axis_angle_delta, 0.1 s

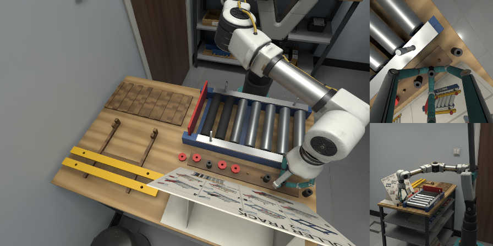R 707 108 34, 0 0 -100, 96 29 0, 14, tips 0 -13 199, 12 6 199, -12 7 200. Base. Camera 983 -86 683, -52 -24 -82, -32 95 -7

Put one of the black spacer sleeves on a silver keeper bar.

position: 0.0 0.0 0.9; gripper: 0.0; thumb: 0.0 0.9 -0.3; index: -1.1 -0.6 -0.4; middle: 1.3 -0.8 -0.5
base: 0.0 0.0 0.0
